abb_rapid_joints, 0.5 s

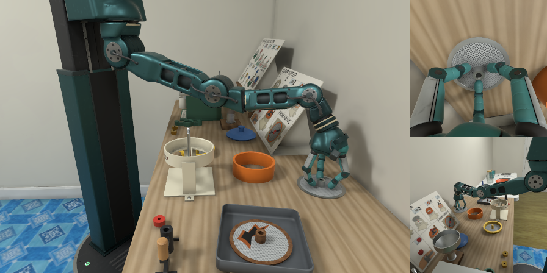R joints -16 65 33 -18 -62 -152, 714 153 19, -1 0 -100, -99 14 1, 38, tips 0 -27 152, 23 14 152, -24 14 153. Torso joints 484. Base. Camera 845 -573 412, -56 74 -36, 80 60 0
MoveAbsJ [-16.2,65.2,33.1,-17.7,-62.4,-152.4], vmax, fine, tool0;
g_MoveTo 37.7;
Set_thumb [0.0,-26.9,152.4];
Set_index [23.5,13.6,152.2];
Set_middle [-23.7,13.7,152.6];
Set_torso [484.5];
Set_base [0.0,0.0,0.0];

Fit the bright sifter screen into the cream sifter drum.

MoveAbsJ [-16.2,65.1,33.2,-17.7,-62.5,-152.4], vmax, fine, tool0;
g_MoveTo 0.7;
Set_thumb [0.0,-6.4,146.5];
Set_index [2.1,1.7,144.5];
Set_middle [-1.0,0.3,143.8];
Set_base [0.1,0.0,0.0];
